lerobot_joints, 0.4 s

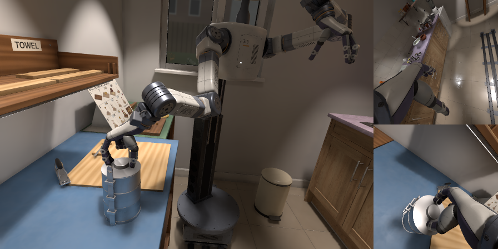R joints 35 19 60 74 -56 -91 64, 328 -723 178, 1 0 -100, -71 -70 -1, 56, tips 15 12 124, 24 84 125, 6 83 125, -10 41 61, -21 40 56. L joints 107 13 -82 100 72 -96 84, 519 -47 517, 0 0 -100, -100 0 0, 96, tips 15 12 123, 21 -106 124, 4 -106 125, -13 -107 122, -28 -104 102. Torso joints 856. Base. Camera 852 -880 495, -76 55 -34, 56 82 8
{"right_j1.pos": 34.6, "right_j2.pos": 19.5, "right_j3.pos": 60.4, "right_j4.pos": 73.5, "right_j5.pos": -55.5, "right_j6.pos": -90.5, "right_j7.pos": 64.2, "right_grip.pos": 58, "right_thumb_x.pos": 15.0, "right_thumb_y.pos": 12.3, "right_thumb_z.pos": 124.1, "right_index_x.pos": 23.9, "right_index_y.pos": 83.5, "right_index_z.pos": 124.9, "right_middle_x.pos": 6.4, "right_middle_y.pos": 82.6, "right_middle_z.pos": 124.6, "right_ring_x.pos": -9.8, "right_ring_y.pos": 40.7, "right_ring_z.pos": 61.4, "right_little_x.pos": -21.5, "right_little_y.pos": 39.7, "right_little_z.pos": 55.7, "left_j1.pos": 107.5, "left_j2.pos": 13.2, "left_j3.pos": -82.3, "left_j4.pos": 99.6, "left_j5.pos": 71.7, "left_j6.pos": -96.0, "left_j7.pos": 84.1, "left_grip.pos": 100, "left_thumb_x.pos": 15.1, "left_thumb_y.pos": 12.0, "left_thumb_z.pos": 123.1, "left_index_x.pos": 21.1, "left_index_y.pos": -105.7, "left_index_z.pos": 124.2, "left_middle_x.pos": 4.0, "left_middle_y.pos": -106.2, "left_middle_z.pos": 125.3, "left_ring_x.pos": -12.5, "left_ring_y.pos": -106.9, "left_ring_z.pos": 121.6, "left_little_x.pos": -28.1, "left_little_y.pos": -104.4, "left_little_z.pos": 102.2, "t1.pos": 855.8, "forward.pos": 0.0, "left.pos": 0.0, "turn_left.pos": 0.0}

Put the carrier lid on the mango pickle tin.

{"right_j1.pos": 35.4, "right_j2.pos": 19.8, "right_j3.pos": 59.8, "right_j4.pos": 75.1, "right_j5.pos": -55.9, "right_j6.pos": -92.1, "right_j7.pos": 62.5, "right_grip.pos": 57, "right_thumb_x.pos": 15.0, "right_thumb_y.pos": 13.3, "right_thumb_z.pos": 124.1, "right_index_x.pos": 23.9, "right_index_y.pos": 81.3, "right_index_z.pos": 124.9, "right_middle_x.pos": 6.4, "right_middle_y.pos": 83.1, "right_middle_z.pos": 125.7, "right_ring_x.pos": -9.8, "right_ring_y.pos": 40.8, "right_ring_z.pos": 64.2, "right_little_x.pos": -21.6, "right_little_y.pos": 39.9, "right_little_z.pos": 58.0, "left_j1.pos": 107.5, "left_j2.pos": 13.3, "left_j3.pos": -82.3, "left_j4.pos": 99.6, "left_j5.pos": 71.7, "left_j6.pos": -96.0, "left_j7.pos": 84.1, "left_grip.pos": 100, "left_thumb_x.pos": 15.1, "left_thumb_y.pos": 12.0, "left_thumb_z.pos": 123.1, "left_index_x.pos": 21.1, "left_index_y.pos": -105.7, "left_index_z.pos": 124.2, "left_middle_x.pos": 4.0, "left_middle_y.pos": -106.2, "left_middle_z.pos": 125.3, "left_ring_x.pos": -12.5, "left_ring_y.pos": -106.9, "left_ring_z.pos": 121.6, "left_little_x.pos": -28.1, "left_little_y.pos": -104.4, "left_little_z.pos": 102.2, "t1.pos": 855.8, "forward.pos": 0.0, "left.pos": 0.1, "turn_left.pos": 0.0}
